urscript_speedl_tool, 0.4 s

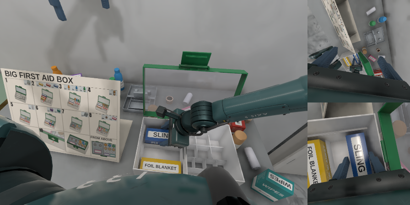R 38 480 282, -42 87 25, 10 -23 97, 53. L -168 109 415, -1 100 0, 65 0 76, 110. Base. Head 21 47. Camera 554, 0 73 68, 100 0 0

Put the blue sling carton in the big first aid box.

speedl(in_tool([0.028, 0.014, -0.058, 0.00, 0.00, 0.00]), a=5) # right
rq_move(132) # right
speedl(in_tool([0.000, 0.000, 0.000, 0.00, 0.00, 0.00]), a=5) # left
rq_move(0) # left
set_base([0.000, 0.000, 0.000])
set_head([0.00, 0.00])
